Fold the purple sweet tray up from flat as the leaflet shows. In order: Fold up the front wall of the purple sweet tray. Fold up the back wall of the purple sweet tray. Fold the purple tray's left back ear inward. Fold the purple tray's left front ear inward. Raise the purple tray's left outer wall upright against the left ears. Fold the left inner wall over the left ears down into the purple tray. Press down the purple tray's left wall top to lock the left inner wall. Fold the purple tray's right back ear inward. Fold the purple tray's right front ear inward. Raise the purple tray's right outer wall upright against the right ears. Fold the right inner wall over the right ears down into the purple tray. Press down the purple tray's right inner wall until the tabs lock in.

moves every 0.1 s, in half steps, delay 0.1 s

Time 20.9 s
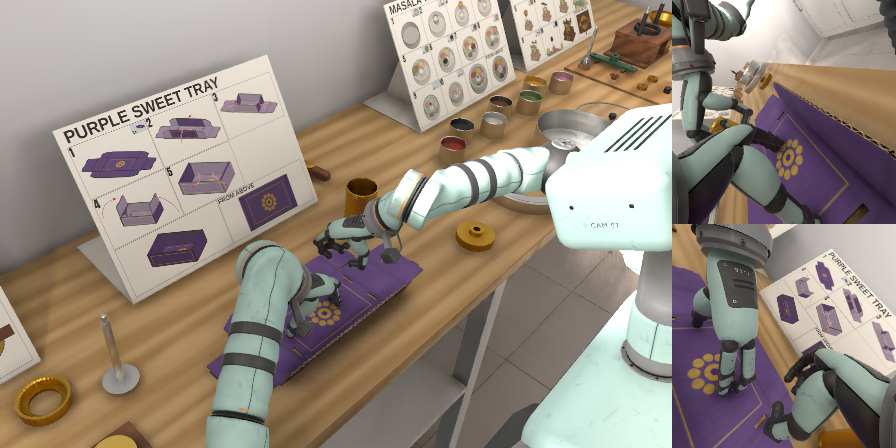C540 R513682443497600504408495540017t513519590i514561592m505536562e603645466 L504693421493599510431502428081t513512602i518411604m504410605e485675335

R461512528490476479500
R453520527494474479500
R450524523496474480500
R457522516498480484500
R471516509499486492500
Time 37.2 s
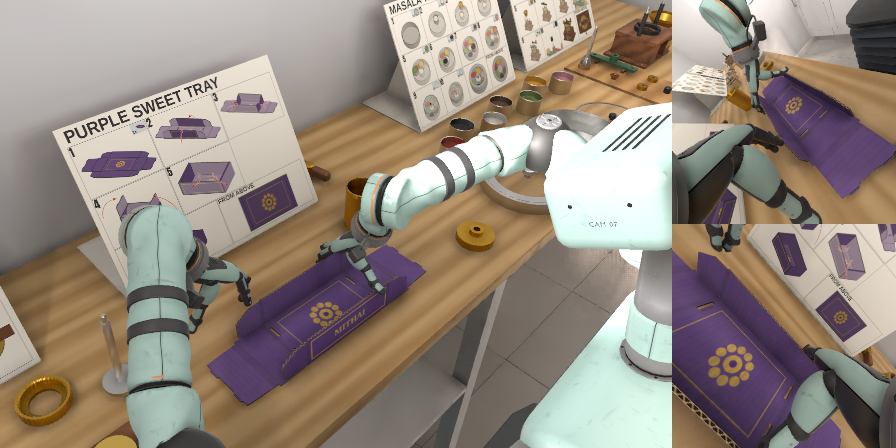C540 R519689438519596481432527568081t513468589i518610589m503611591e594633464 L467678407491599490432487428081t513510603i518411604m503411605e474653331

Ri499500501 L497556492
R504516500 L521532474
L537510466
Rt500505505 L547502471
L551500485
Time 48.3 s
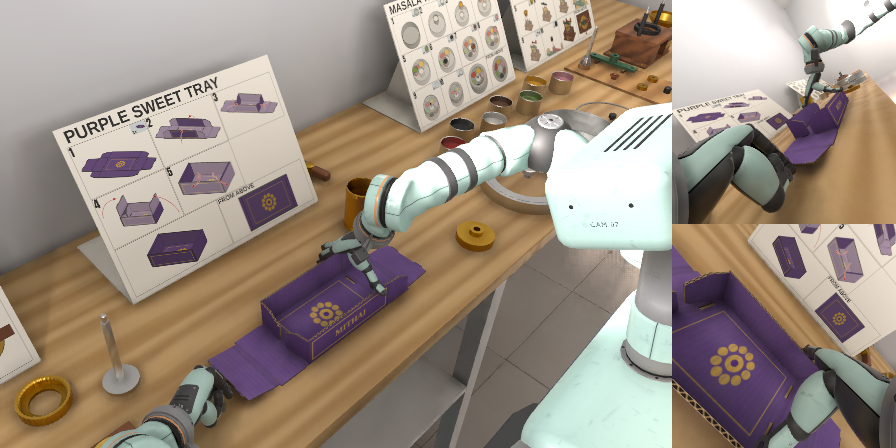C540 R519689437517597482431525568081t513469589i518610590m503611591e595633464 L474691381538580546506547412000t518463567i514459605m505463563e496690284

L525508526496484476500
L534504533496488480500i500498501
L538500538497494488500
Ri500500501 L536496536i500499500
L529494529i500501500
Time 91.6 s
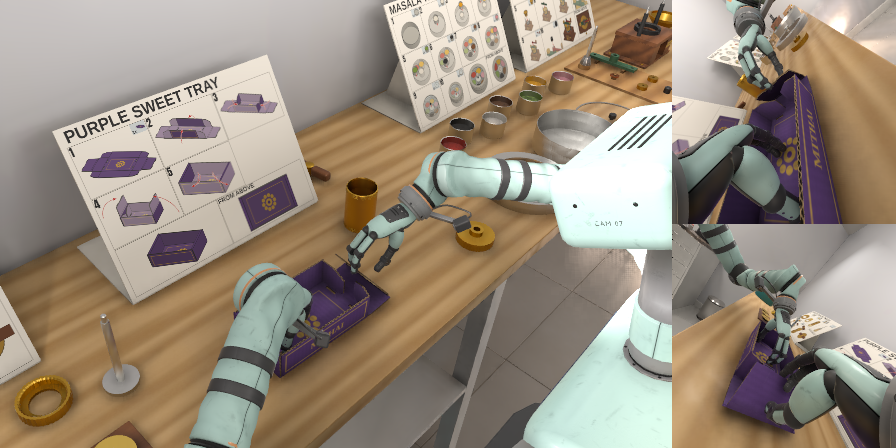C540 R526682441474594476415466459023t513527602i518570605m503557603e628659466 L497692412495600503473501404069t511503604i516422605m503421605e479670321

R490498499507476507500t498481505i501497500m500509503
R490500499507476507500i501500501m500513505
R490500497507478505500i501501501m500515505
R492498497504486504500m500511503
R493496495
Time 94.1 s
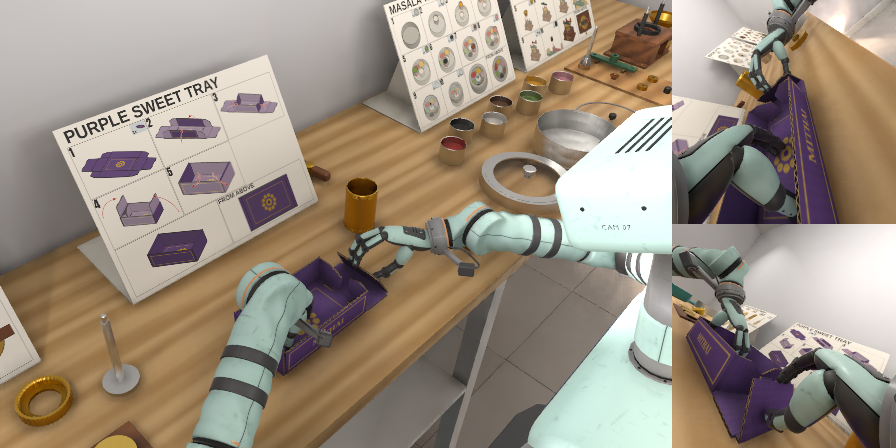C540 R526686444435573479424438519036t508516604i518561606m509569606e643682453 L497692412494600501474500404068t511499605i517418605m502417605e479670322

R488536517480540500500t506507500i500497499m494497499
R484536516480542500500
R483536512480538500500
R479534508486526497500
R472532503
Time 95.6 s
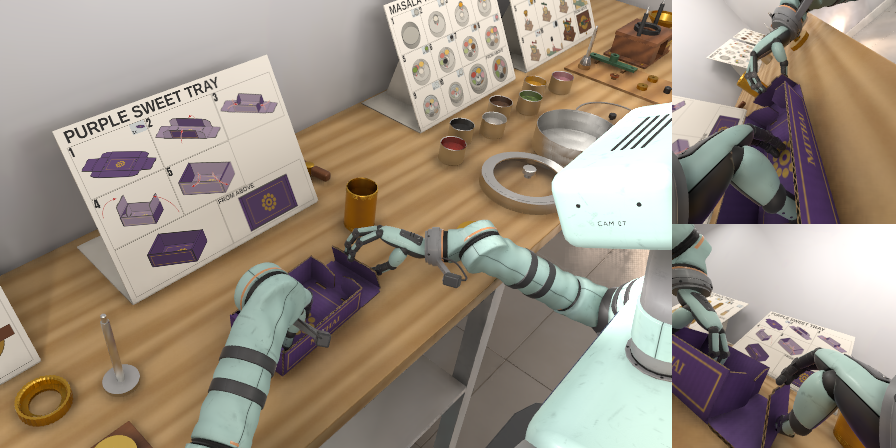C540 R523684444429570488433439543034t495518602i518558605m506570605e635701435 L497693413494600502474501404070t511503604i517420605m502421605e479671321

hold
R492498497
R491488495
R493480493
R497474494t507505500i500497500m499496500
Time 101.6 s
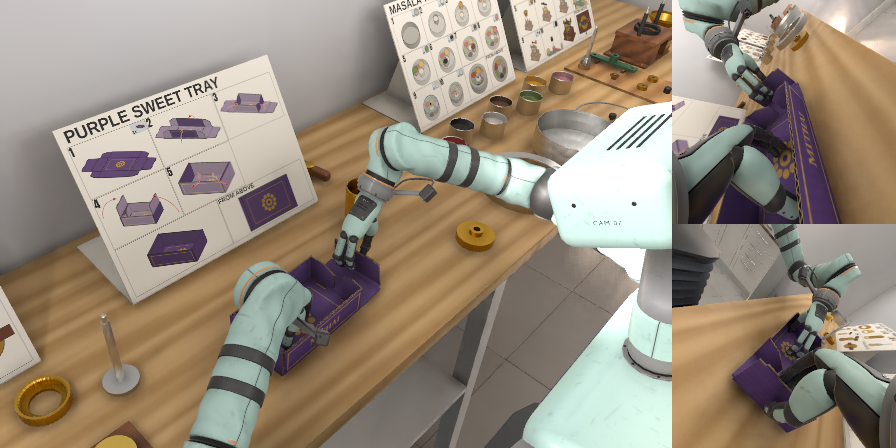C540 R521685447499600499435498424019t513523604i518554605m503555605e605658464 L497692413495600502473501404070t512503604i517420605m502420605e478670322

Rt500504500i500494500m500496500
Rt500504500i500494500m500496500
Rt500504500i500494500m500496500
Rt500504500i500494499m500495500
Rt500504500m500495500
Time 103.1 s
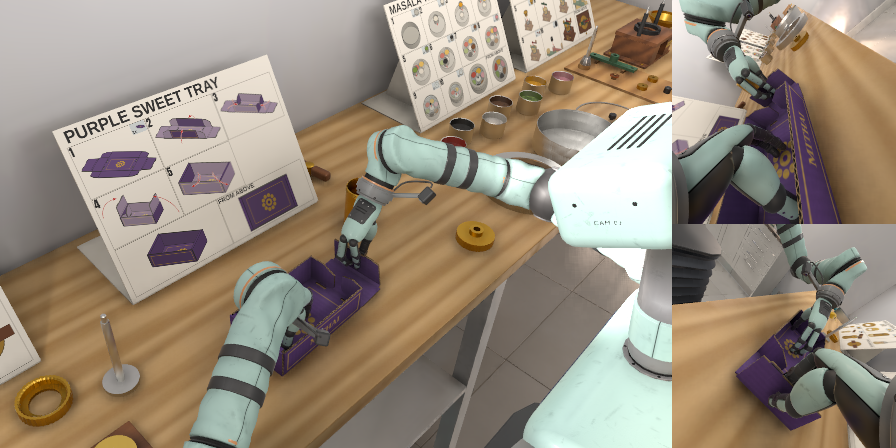C540 R521686448500600500435500424000t513532604i518542605m503543604e604658464 L497692413495600502473501404070t512503604i517420605m502420605e478670322

hold
Rt499506498i500495498m501497497
Rt498501500i500504501m501496496
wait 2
Rt499504499m500497498
hold
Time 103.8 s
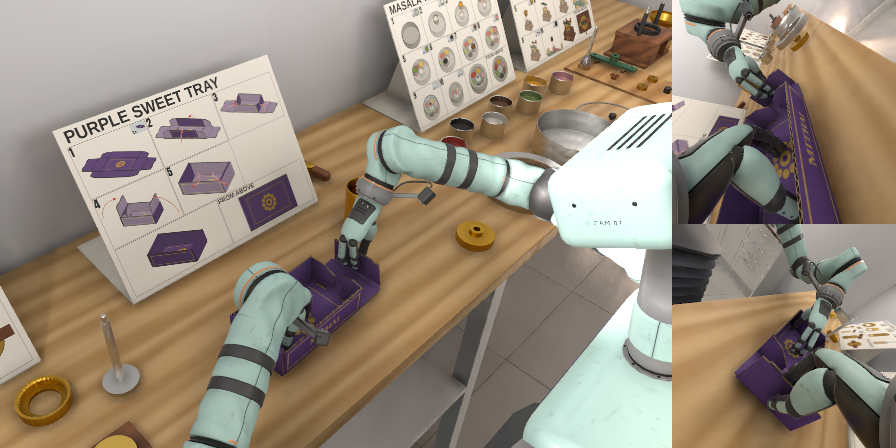C540 R521686448500600500435500424001t512530605i517545606m505543603e604658464 L497692413495600502473501404070t512503604i517420605m502420605e478670322

Rm500497498
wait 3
R502498502489500509500t501509498i500493498m499503502
R503500506480500518500t502520492i499486494m499499500
R505502506474500523500t504529486i498480490m499494497
R504502504472500523500t504530484i498479489m500491495
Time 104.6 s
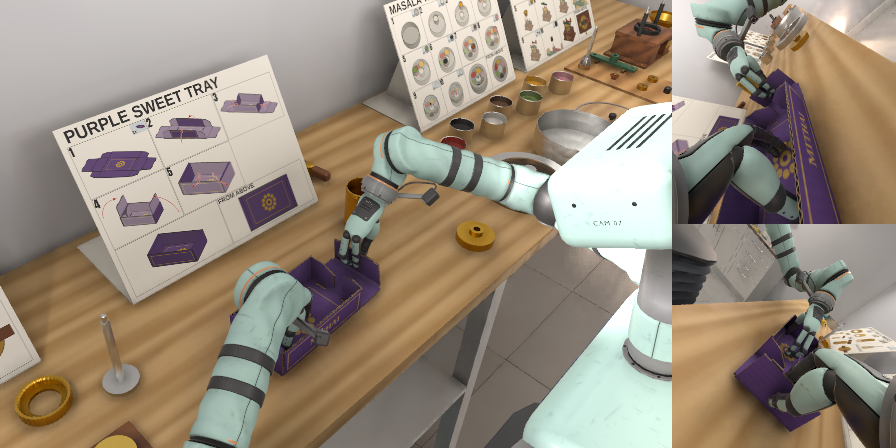C540 R521686448491599490435487425000t513533605i517543606m504545604e607661463 L497692413495600502473501404070t512503604i517420605m502420605e478670322

R502502504474500523500
R500500502476500521500
R498500500485500512500
Ri498481490
hold
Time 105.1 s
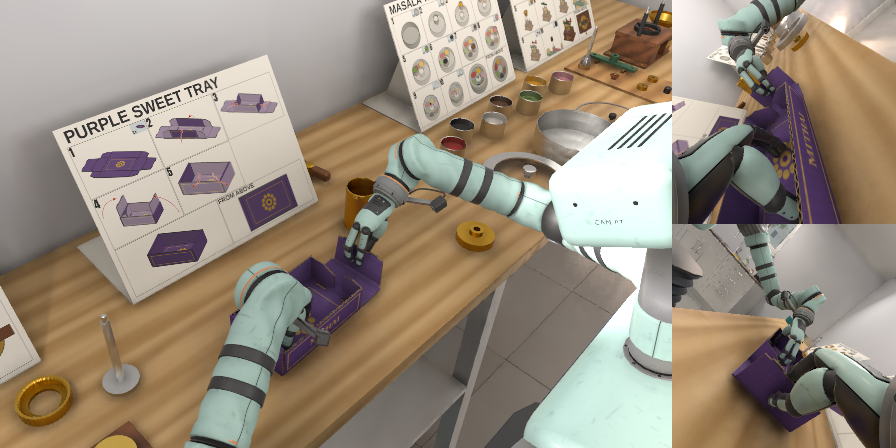C540 R522686449476593473439463430000t513533605i518542605m503544604e613669461 L497693413495600503473501404070t512503604i517420605m502421605e479670322

R495500494498500500500
hold
R493490493
R489480491
R487474489t503529485m501491495
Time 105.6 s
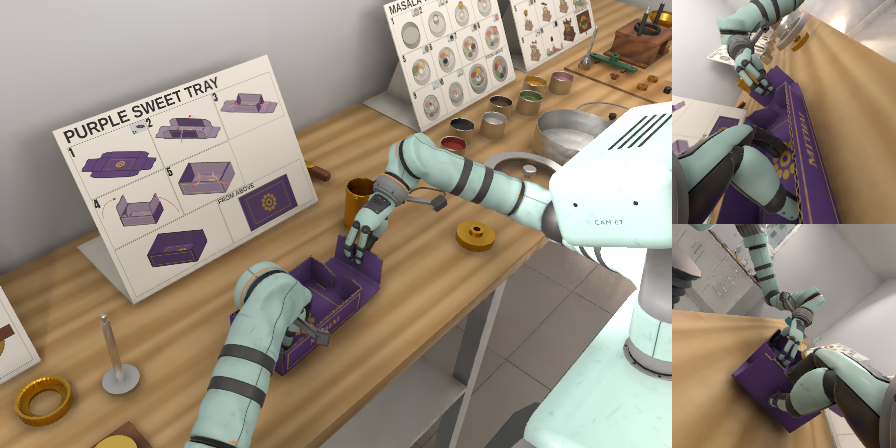C540 R522684449476593472439463430000t513533605i517542605m504543604e613669461 L497693413495600503473501404070t512504604i517420605m502421605e479670322

R486470485500500500500
R484468482502500498500
R482468480502498498500
R480472478502498498500
R477474476502500498500
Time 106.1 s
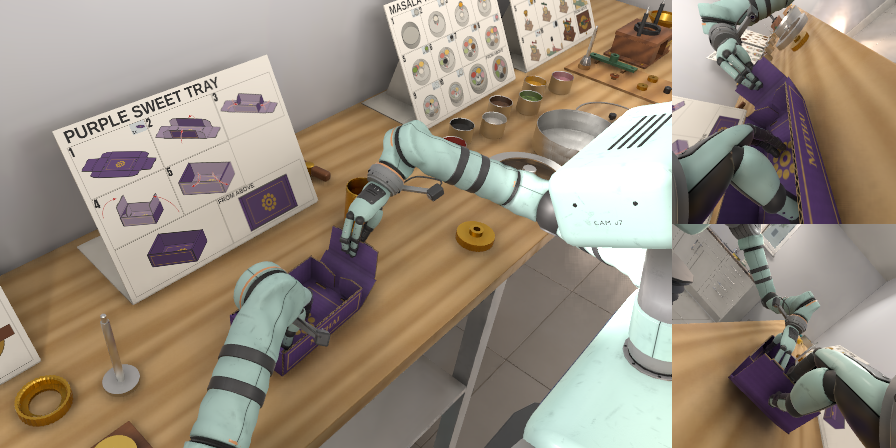C540 R519677445477594474439466429000t513533605i517542605m507543604e609665462 L497693413495600502473501404070t512503604i517420605m502420605e479670322

R475478474504500498500
R475482474506500495500
R477484476506500495500
R477486476505500493500
R480484478507500493500
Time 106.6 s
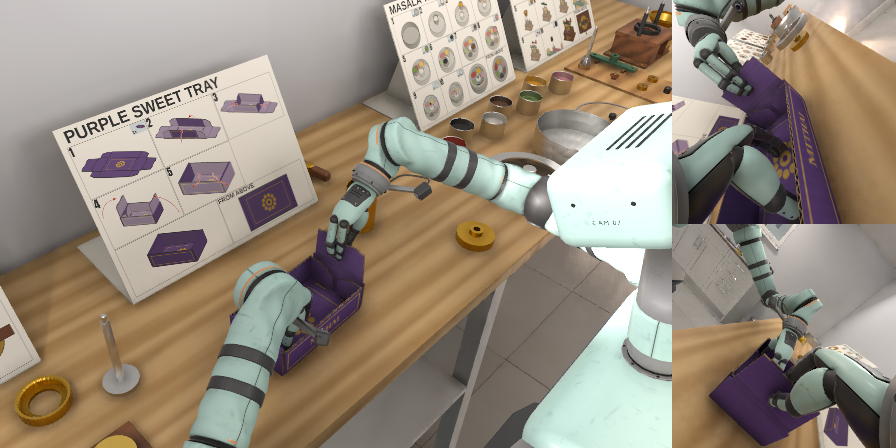C540 R513673438482596479437472427000t513533605i517542605m507543604e603661462 L496692413495600502473501404070t512503604i517420605m502420605e478670322

R484486482508500495500
R488488483506500495500
R491490487506500495500i499484491m498492494
Rt503532484i499484492
R495490492
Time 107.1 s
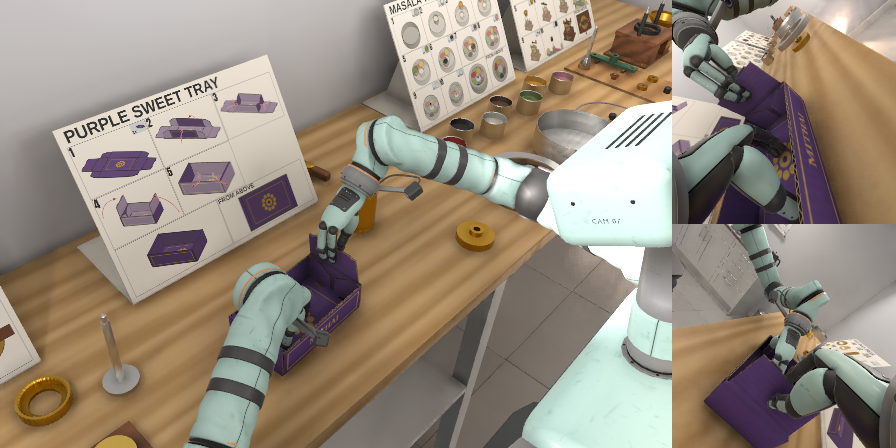C540 R510673436487598486436481426000t513530605i517540605m507542603e597657461 L496692413495600504473502404071t512504604i516421605m502421605e479671321

hold
hold
hold
hold
hold
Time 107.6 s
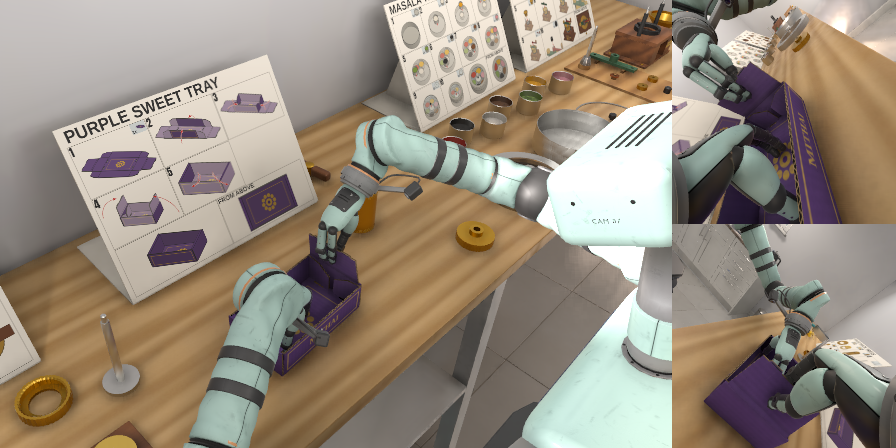C540 R510673436488598486436481426000t513530605i517541605m507542603e597656461 L496692413495600504473502404071t512504604i516421605m502421605e479671321

hold
hold
hold
Rt504533483i499485492
hold
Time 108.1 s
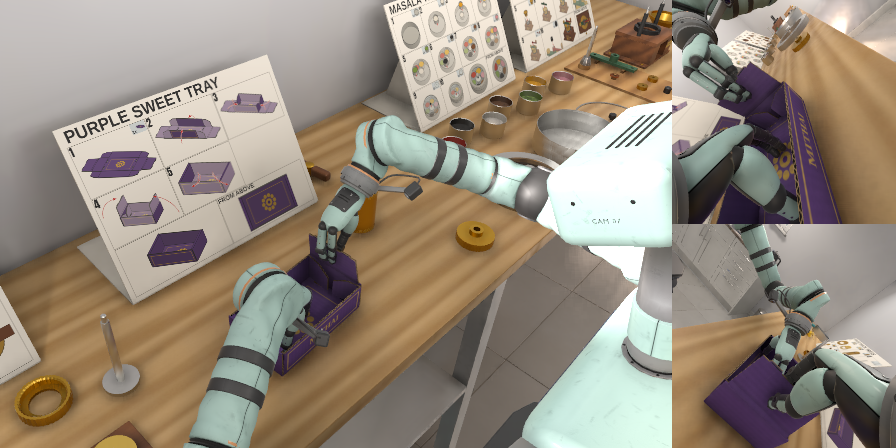C540 R510673436488598486436481426000t513530605i517541605m507542603e597656461 L496692413495600504473502404071t512504604i516421605m502421605e479671321

hold
hold
R500498502t503525489i499489495m498493496
R505500514t501509497i500496498m499498498
R510500517t500499500i499500500m500501500
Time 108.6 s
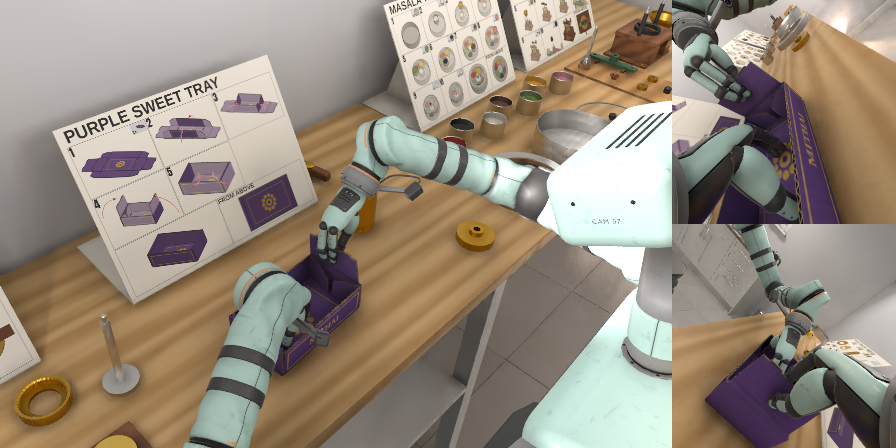C540 R511673437487598486436481426000t513531605i519541605m507542603e598657462 L496693413495600503473501404071t512504604i516420605m502421605e479670321

R512500515t499498500i498501500
R512500517496504502500t499497500i499501500m500501500
R512498519494508503500t499498500i500502500m501502500
R512488515492512505500t499496499i500509500m501507500
R509478511488516505500t499492499i500514500m500511501
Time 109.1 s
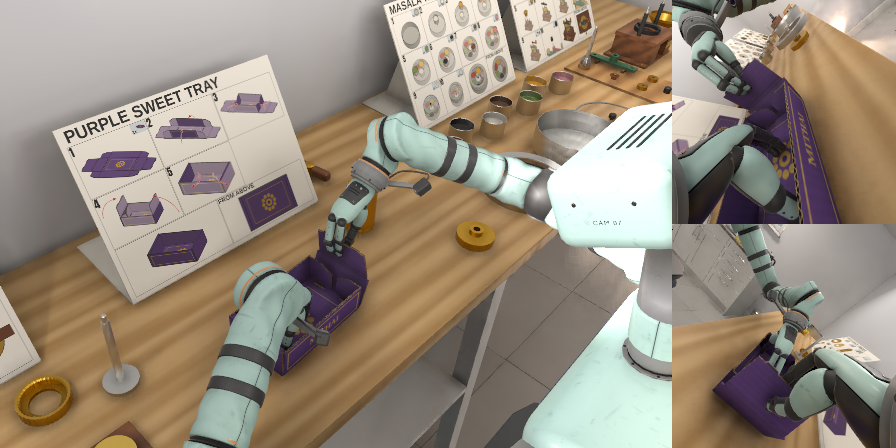C540 R514673441484597483433477429005t513526605i517543605m507545603e602658463 L496693413495600502473501404071t512503604i516420605m502420605e478670322

R507468509487520507500t500491499i500515500m499513501
R509468511485524510500i500512501m497510502e532516503
R516472516483528512500i500507500m498506501
R520480522481528512500t500499500
R521492524485524510500m498501500
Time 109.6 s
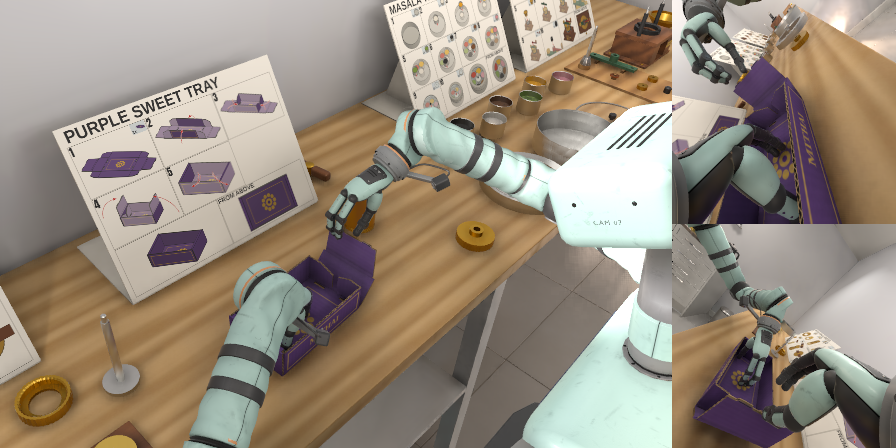C540 R517665444471592475422462450030t513517604i518560605m505560605e612661464 L496693413495600502473501404071t512503604i516420605m502420605e479670322

R518500522489518507500
R516502520488516505500
R514502519488516505500
R514506517491516507500
R512510515491514507500
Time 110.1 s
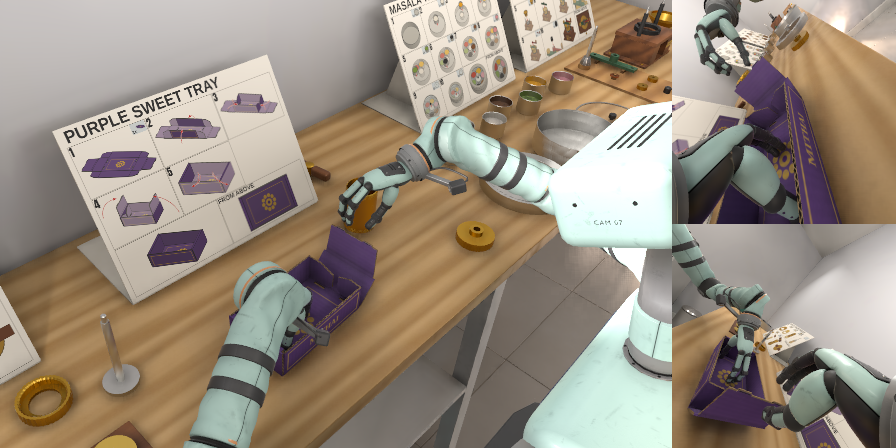C540 R522665450460587471418451470031t513517604i518561605m503561605e623666464 L496693413495600502473501404071t512503604i516420605m502420605e479670322

R511512513490514505500
R511512513488516505500
R511516511487522509500
R507520507485526512500
R504512504489516507500
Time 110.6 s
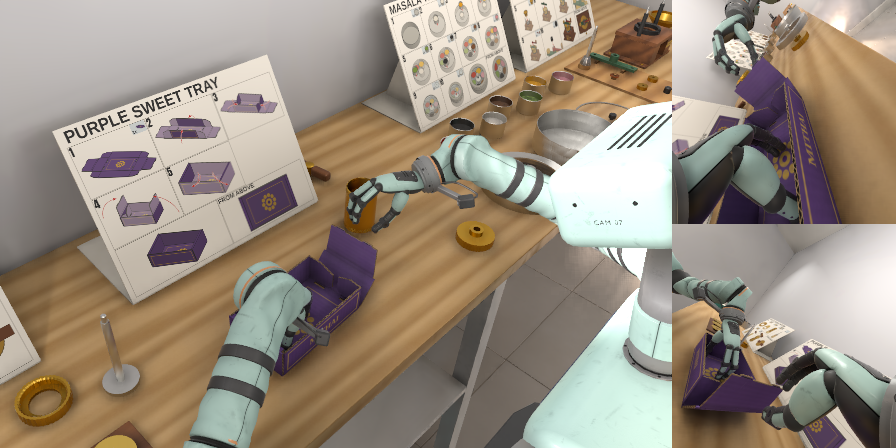C540 R525669454448580470418443490031t513517604i518561605m503561605e632672461 L496693413495600502473501404071t512503604i516420605m502420605e479670322

hold
hold
hold
hold
R496518496494512501500
R493536493488524503500
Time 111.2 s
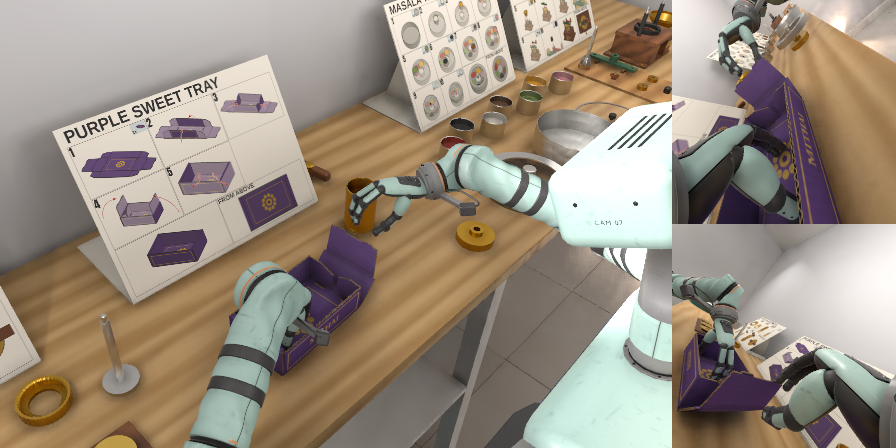C540 R525670454445577470419441497031t513517604i518561605m503561605e635675459 L496693413495600502473501404071t512503604i516420605m502420605e479670322

R491548491486530503500
R489552489484532504500
R486546483484532506500e494574442
R484534480486530505500e481580432
R482520478490524503500e474562440
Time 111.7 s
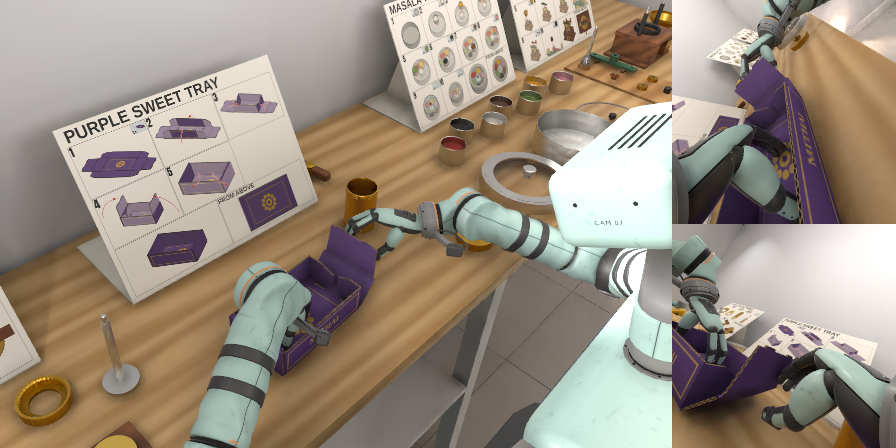C540 R522683451434571476425440528031t513517604i518561605m503561605e637688449 L496693413495600502473501404071t512503604i516420605m502420605e479670322

R480508478494514501500e471540457
R478496478e471522477
R476492480502498500500
R476490482508486497500i500500501
R476488482512476495500
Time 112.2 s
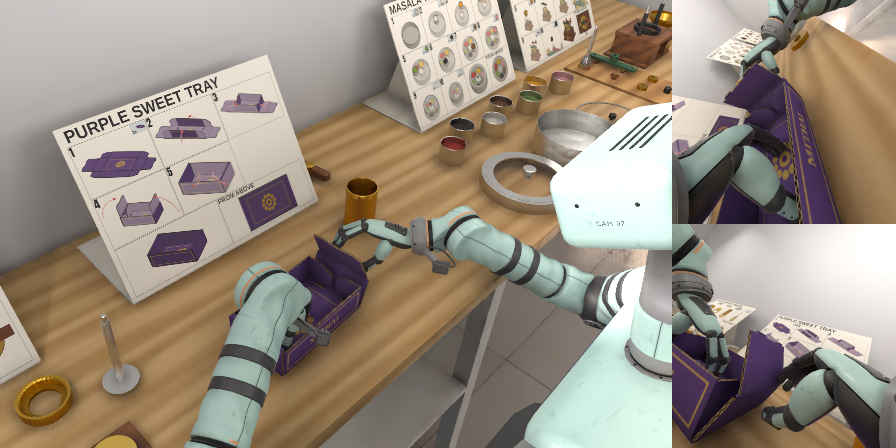C540 R516683445431569479428440535031t513517604i518561605m503561605e630698440 L497693413494600502473501404071t512503604i516420605m502420605e479670322

R478488482516470494500
R480488482517466494500
R482486482516466494500
R482490482516466494500i501501500e471452535
R484494484517466494500e468464523
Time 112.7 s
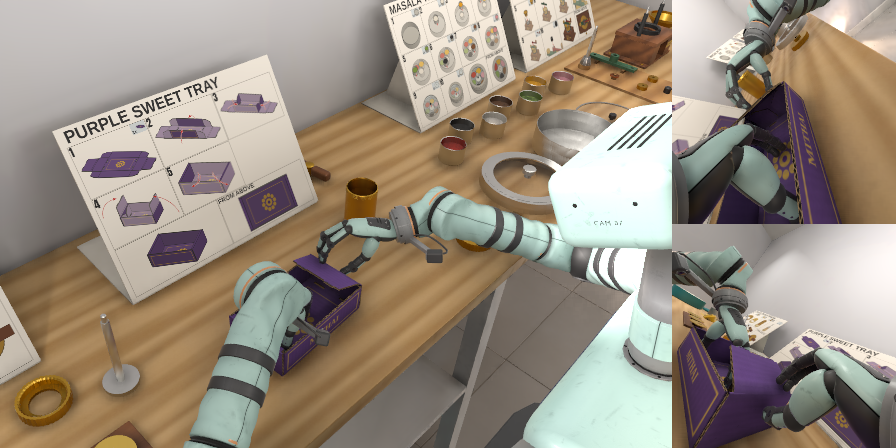C540 R511680440442576471420441503031t513517604i518561606m503561605e625684454 L496693413495600502473501404071t512503604i516420605m502420605e478670322

R486496485517466494500
R489498487516466494500
R491498491516466494500
R493500491516466494500t502503500
R493502493516466494500t502504500
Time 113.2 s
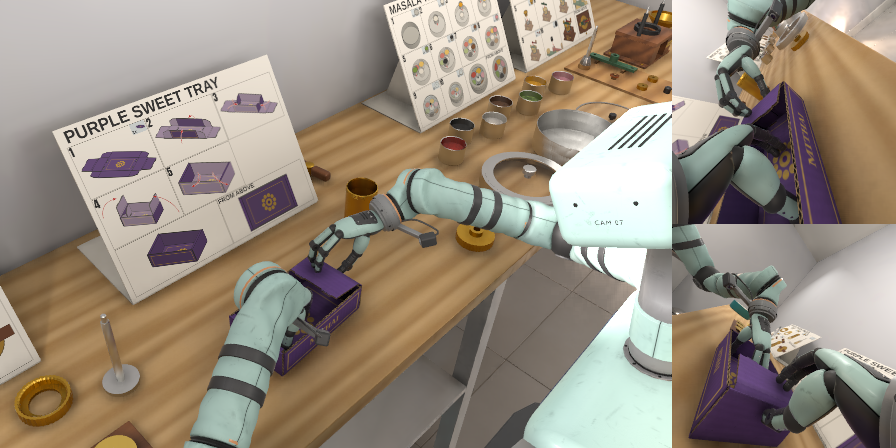C540 R509680437456584468422447468034t512515604i518562606m503561605e616675458 L496693413494600502473501404071t512503604i516420605m502420605e479670322

R493504493516466494500t502505500
R493504493517466494500t501503500i499498500
R493504493517466494500t500507499i499495499m500498500
R495506492516468494500t500508499i499494499
R495504494508480497500i500496499
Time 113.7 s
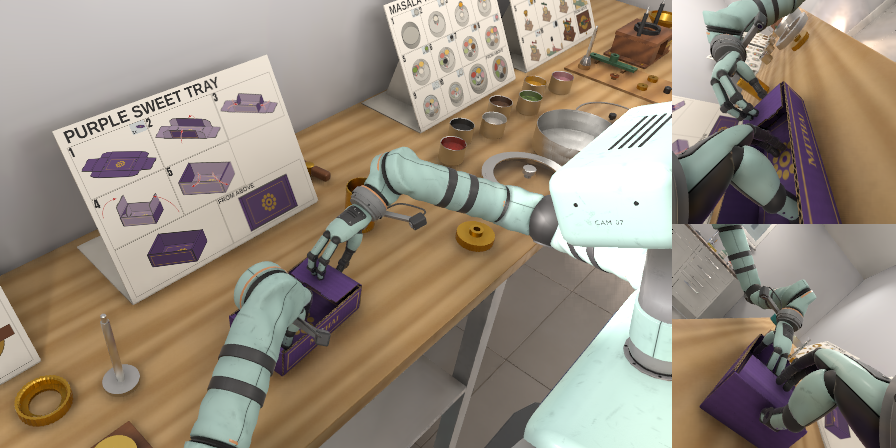C540 R509681436471591470435458436032t514514605i517558605m503560605e606669459 L496693413494600502473501404071t512503604i516420605m502420605e479670322

Rt499508499
hold
hold
R496510496507500493500t498506499i500501500
R493516495515498488500t498505499
R493520495516500484500t498503500m500501500
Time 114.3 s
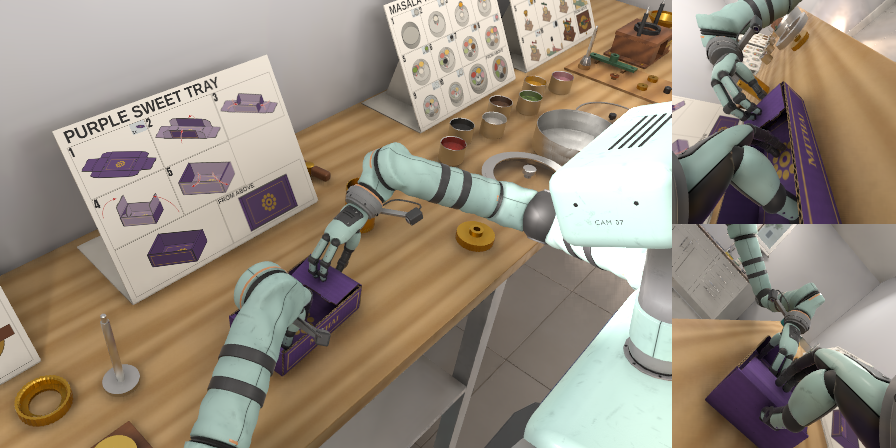C540 R509681435475593472438463431030t514516604i518557605m503559605e602666460 L496693413494600502473501404071t512504604i516420605m502420605e479670322

R493522495518500482500t499502500i500501500
R493526495520500482500t500504500
R496526496520502482500i500499500
R498524498520502484500t501506500m500499500
R498522498517500486500i500498500
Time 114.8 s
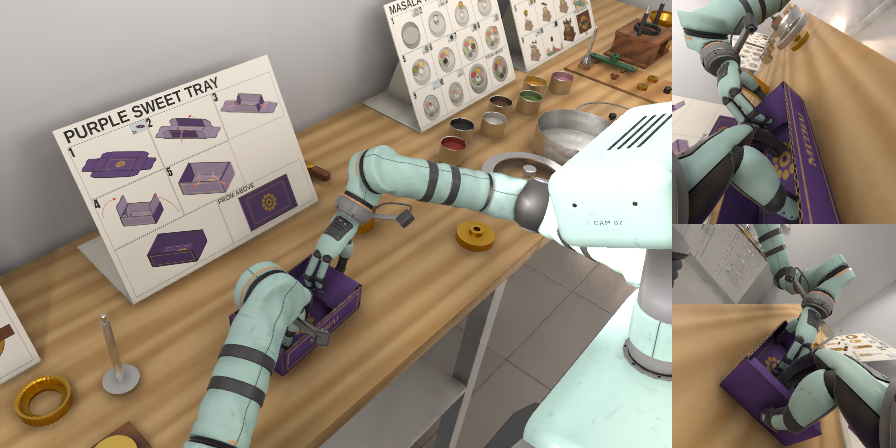C540 R509687435491599489435486426031t513515604i518558605m503560605e597660460 L496693413495600502473501404071t512503604i516420605m502420605e479670322

R498514498509500491500m500498500
Rt500503499i500499500
Rt500502500
Ri500501501m500501500
Rt501504500i500499500m500500499
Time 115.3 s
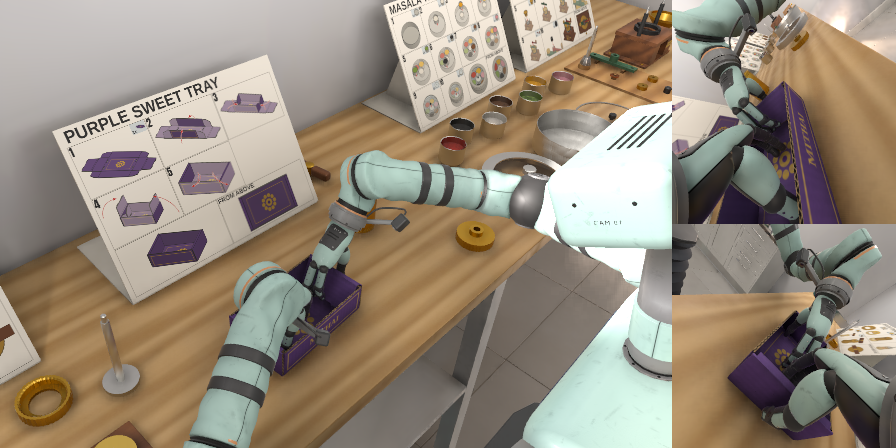C540 R509690435498600497434496425028t513517604i518557605m503558605e595658460 L496693413495600502473501404071t512503604i516420605m502420605e479670322

R500502500504500498500t502514497i500493498m500497499
R502502500506500495500t502518496i500490497m500495499
R502500502504502496500t502519495i500489497m500494499
R502498502t502519495i499491498m500495499
R502498500t502518495i499492498m500496499
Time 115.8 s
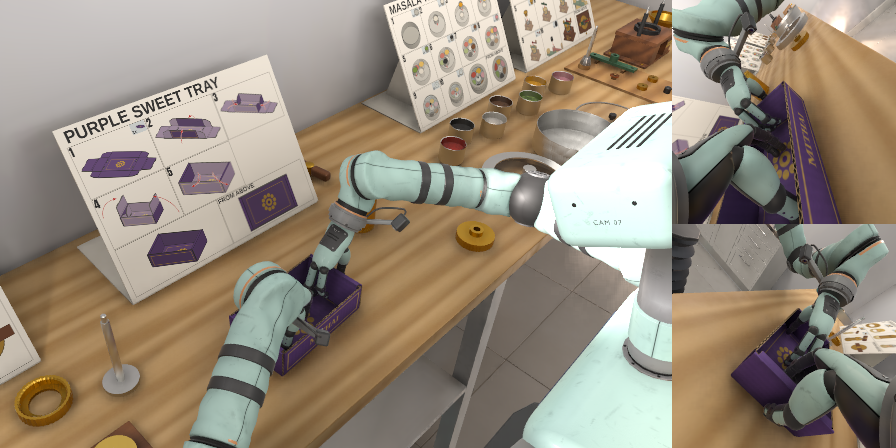C540 R510691436500600500434500425018t513522604i518551604m503554604e594657460 L496693413495600502473501404071t512503604i516420605m502420605e479670322

R502498500t502519494i499491497m500496499
R502498500498500502500t503520494i500490497m500496499
R500496500496500502500t503520493i500489496m500495499
R500496500491500507500t503521493i500489496m500495499
R500496500487500511500t503521492i500490497m500496499
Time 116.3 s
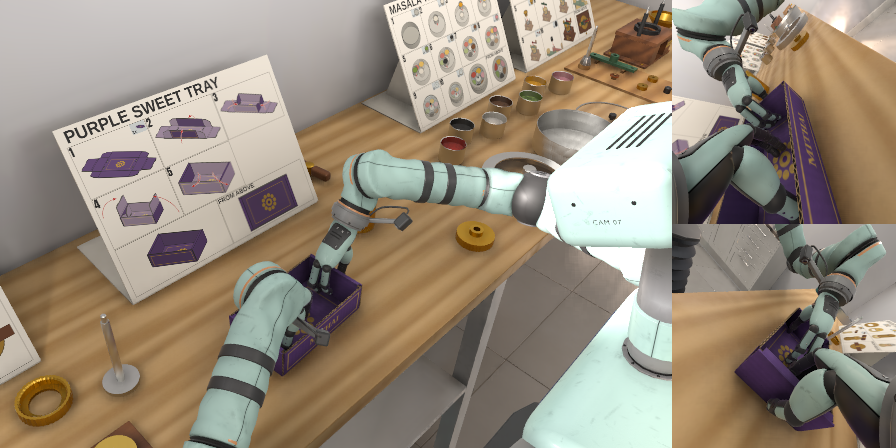C540 R511691437499600499434499425007t513528603i517546603m503549603e596658460 L496693413495600502473501404071t512504604i516420605m502420605e478670322

R502496500485500514500t504522491i500490496m500496499
R502494502483500514500t504524490i499488495m501495499
R502496502483500514500t504525489i498486494m501494498
R502496502485500512500t504526488i498484493m501492497
R500494500491500507500t504526488i500483492m500491496
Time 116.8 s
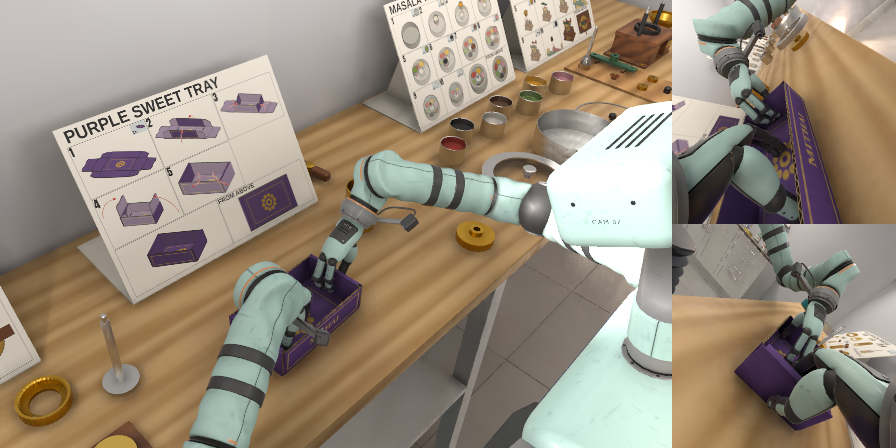C540 R511690438487598486435481426004t513530603i516546604m504547604e601664460 L496693413495600502473501404071t512504604i517420605m503420605e478670322

Ri501482491
R500496498
hold
Rt504525488i500485492
R498498500506500495500t504518493i500489495m501494496
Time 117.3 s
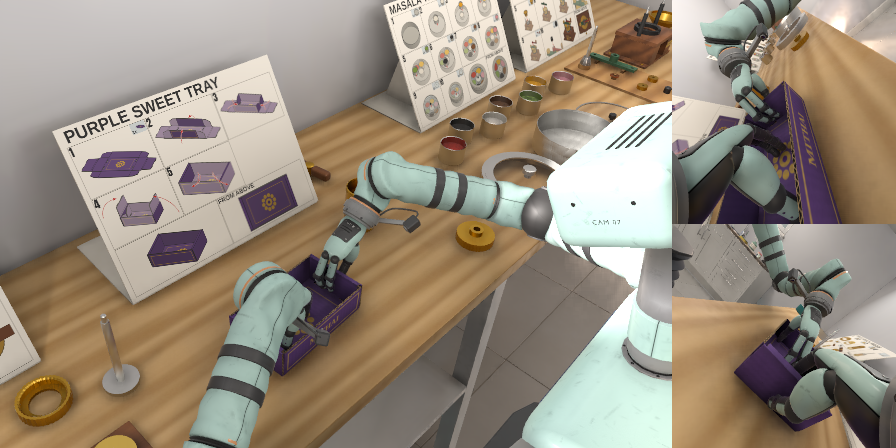C540 R511690438484597482436476427004t513530604i516546605m503547604e602665460 L496693413495600502473501404071t512503604i517420605m503420605e478670322

R498500500511500491500t504514495i502492497m501495497
R498502500517500486500i503490496
R498506498518500482500t503512496i501492497
R498510498516502484500t502510497
R500512498515500486500t502512496
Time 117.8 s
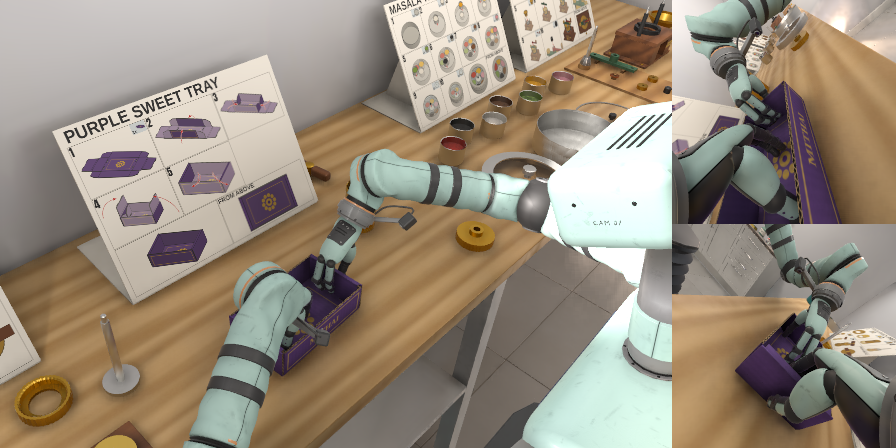C540 R511691438494600493434491425004t514529604i518546605m504547604e598660460 L496693413495600502473501404071t512503604i517420605m503420605e479670322

R500510500511500491500t502514496i499491497
R500510502506500495500t503515495
R500510502502500498500t503514495
hold
R502510502
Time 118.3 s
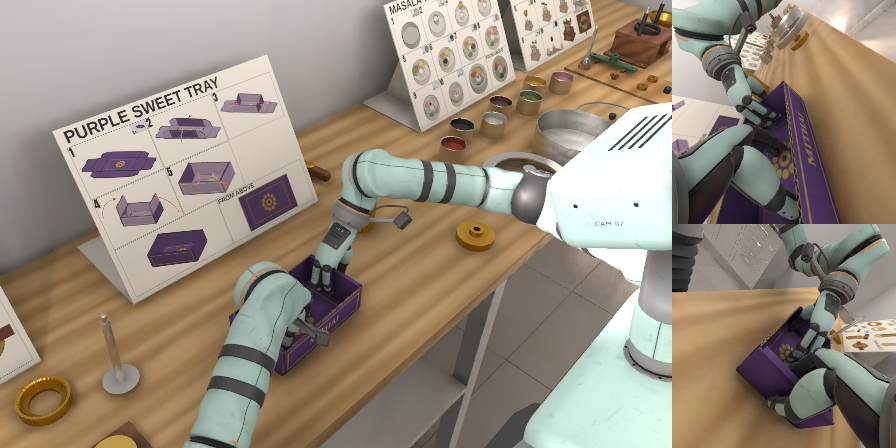C540 R511691438501600502434502425004t514529604i518546605m504547603e595657460 L496693413494600502473501404071t512503604i517419605m503419605e479670322

hold
Rt502510497i499494498m500496499
R506506503492500505500t501503499i500498499m500499499
R508502503487500509500t500499500i500501500m500501500
R506496501491500507500t500498500m500501500
R504488500t501498500i500501500m500501500
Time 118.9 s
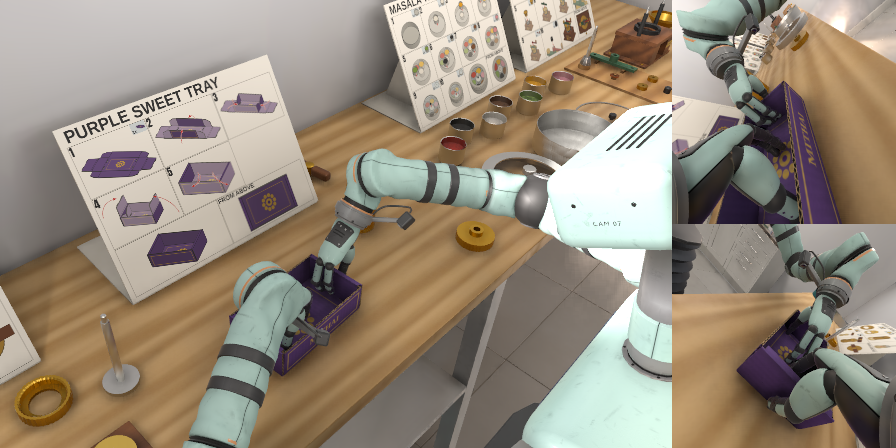C540 R511691438496600496434495425007t513528604i518548605m504549604e597659461 L496693413495600502473501404071t512503604i517419605m503419605e478670322

R502468498t501497500i500501499m500501499
R500450500t500496500i500503499m500503499
R500448502t500498500
R503454506t500499500i500502500
R507472509t500499500i500504500m500502501
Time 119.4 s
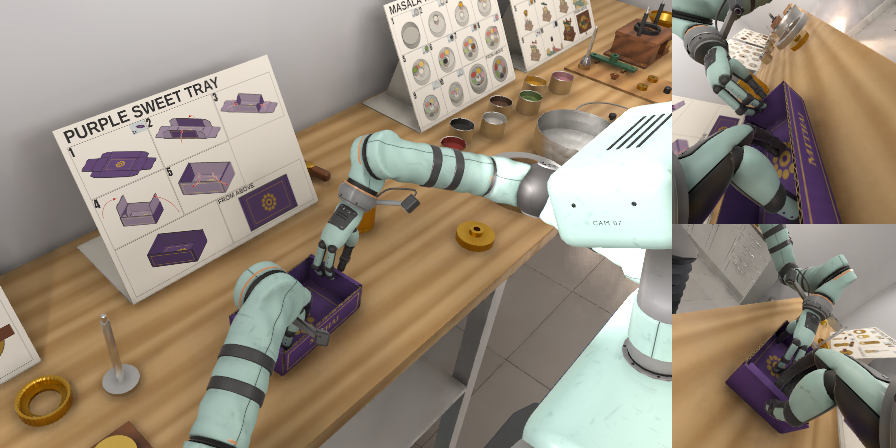C540 R512680438496600495434494425014t514525604i518551604m504552603e598655462 L496693413495600502473501404071t512503604i517420605m503420605e478670322

R509490509i500504501m500502502
R505506508t499499501m499502502
R500514504m499502501
R500516500
R500518500500500500500
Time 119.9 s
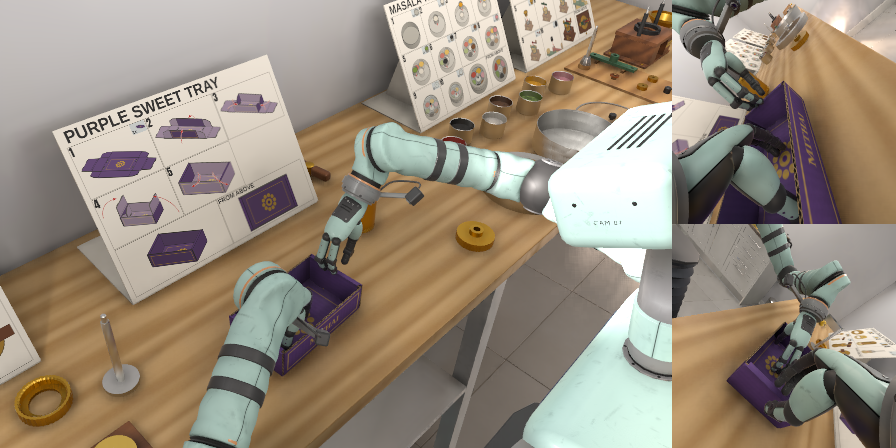C540 R513679439495600495434493425019t513523605i518555605m504554604e599653463 L496693413495600502473501404071t512503604i517420605m503420605e478670322

R500520502m500502502
R500520504
R500520504m500503504
R500520504
Rm500504505
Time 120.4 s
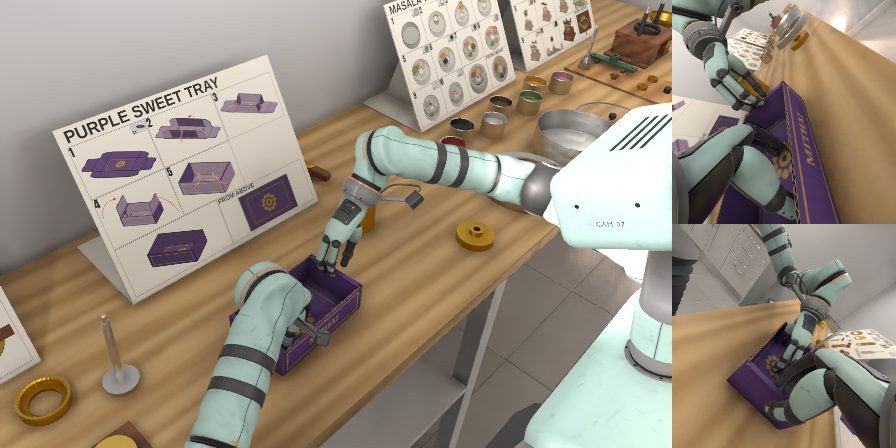C540 R513680439494600495434492425018t513523605i518555605m503553602e599654463 L496693413494600502473500404071t512503604i517419605m502419605e479670322

hold
Rm500506506
hold
R502516504t500498500i500502500m500510506
R502500504t500492500i500508500m500517506
R502480504t500487500i500513500m500524505 L500518500
R508454503500504498500t500483500i500517500m500518499 L500492498
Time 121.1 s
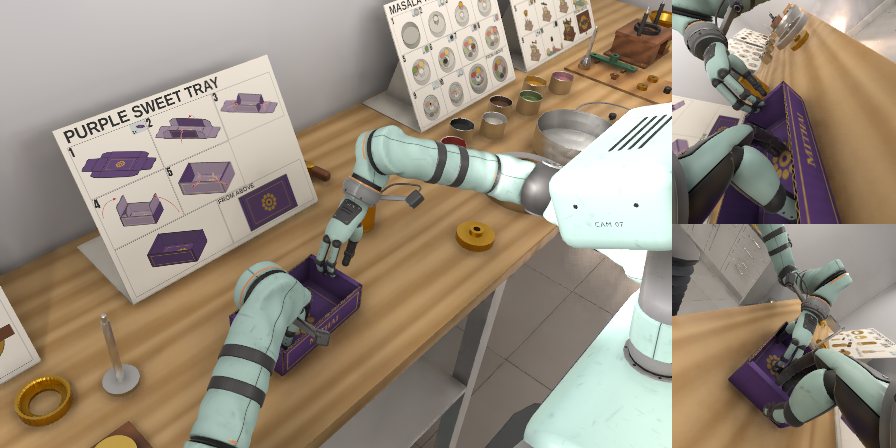C540 R513680439495600495434493425031t513519605i518560606m503565609e599654463 L496693413495600502473501404071t512503604i517420605m503420605e479670322

R521442504500508500500t500482500i500517500m500513497 L502462498
R535442504500514500500t500481500i500518500m500511497 L502424498
R547446505500518500500t500483498m500512498 L503404490
R549450507500518500500i500509498 L497408470
R545454509500518500500 L489418451e481452472
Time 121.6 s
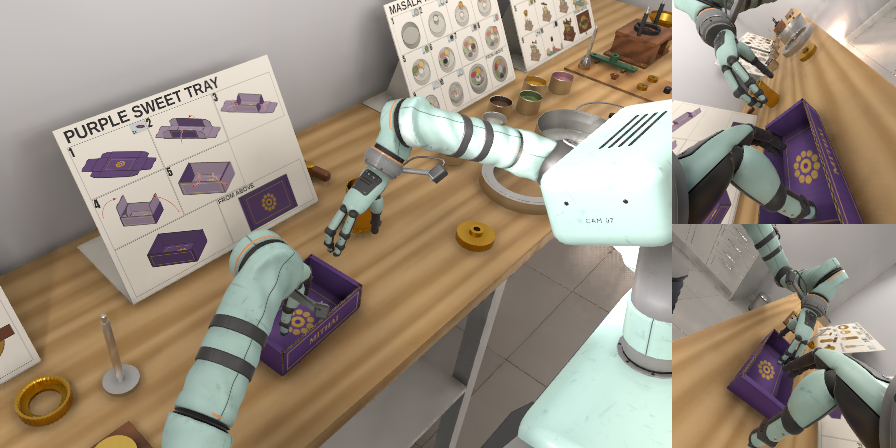C540 R521665441494600496425493434081t513492604i518585605m503587606e607646467 L496676412495600502473500404070t513502604i518420605m503419605e475661323

R535462506500516498500 L481428438e484460457
R524474503498510498500 L479438434
R512486501 L482452444
R504496502500502500500 L488464459
L496480478
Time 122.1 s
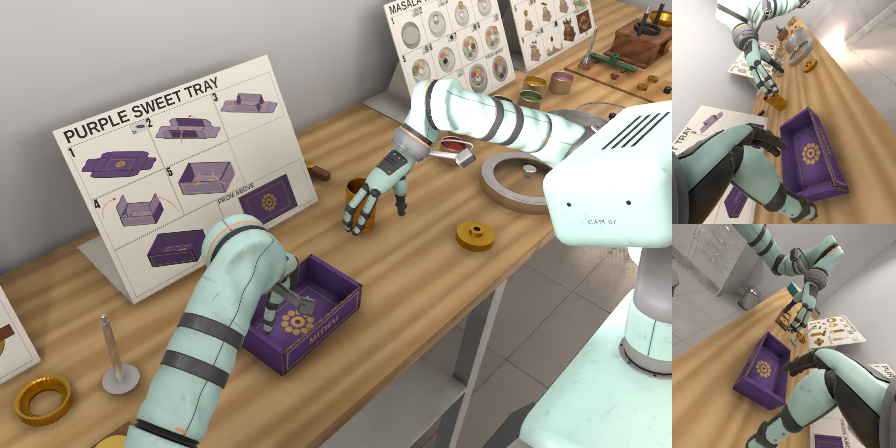C540 R528658443494600496419493442081t513489603i518587605m503590605e616640469 L491660396495600502473501404070t513502604i518420605m503419605e470648311

L499492492
hold
R502498498
hold
hold
R504498498
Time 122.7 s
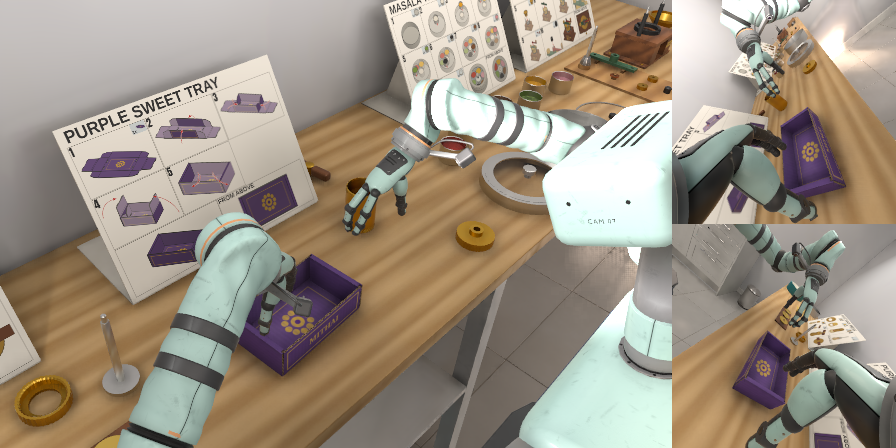C540 R528658443494600496419493442081t513489603i518587605m503590605e616640469 L491658394495600501473500404070t513502604i518420605m503419605e470646309

R504498496 L502500496
hold
R502498498
hold
hold
